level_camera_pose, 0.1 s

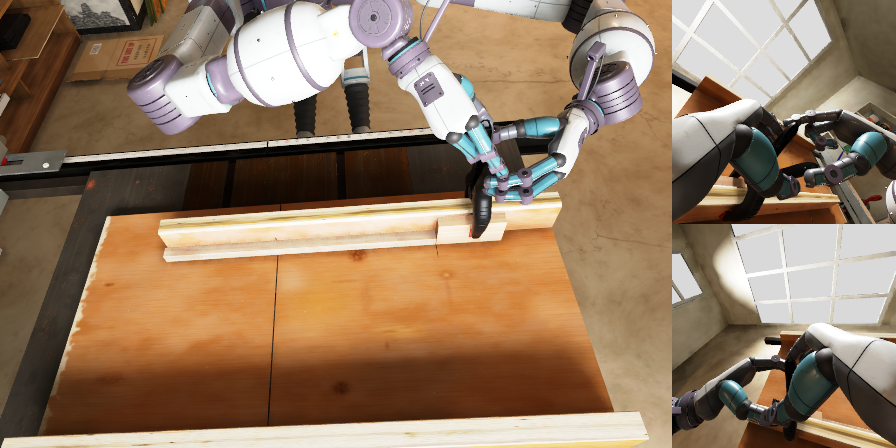R 193 553 527, 64 77 1, 2 0 -100, 56, tips 22 6 154, 21 113 156, 8 54 88. L 199 594 526, -98 18 -2, -2 0 100, 73, tips 21 -11 153, 30 -107 155, 6 -103 154. Camera 814, -7 82 57, 100 9 0
R548638382564577501502500400056t500500500i500500500m500500500 L550649381402518498498500600073t500500500i500500500m500500500

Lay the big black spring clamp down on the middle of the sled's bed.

R548638382564577501502499400036t502533497i503469499m500500496 L550649381402518498498500600054t502468496i500520499m501513498
